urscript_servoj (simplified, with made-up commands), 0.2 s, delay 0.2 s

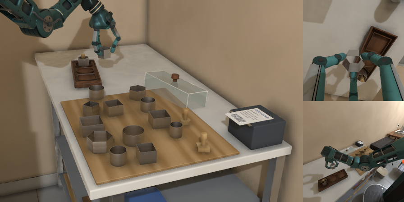R joints 1 43 69 -36 -88 -123, 640 -76 119, 6 -2 -100, -45 89 -5, 46, tips 0 -31 152, 27 15 152, -27 16 152. Torso joints 667. Camera -629 -808 541, 85 35 -40, 39 -92 2
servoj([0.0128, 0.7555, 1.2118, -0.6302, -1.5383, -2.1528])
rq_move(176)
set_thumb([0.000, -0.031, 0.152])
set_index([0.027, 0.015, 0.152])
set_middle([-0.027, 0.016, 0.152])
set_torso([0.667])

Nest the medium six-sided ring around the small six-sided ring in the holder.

servoj([-0.1499, 0.8799, 0.9572, -0.6407, -1.4485, -2.0548])
rq_move(202)
set_thumb([0.000, -0.025, 0.150])
set_index([0.019, 0.011, 0.149])
set_middle([-0.018, 0.011, 0.150])
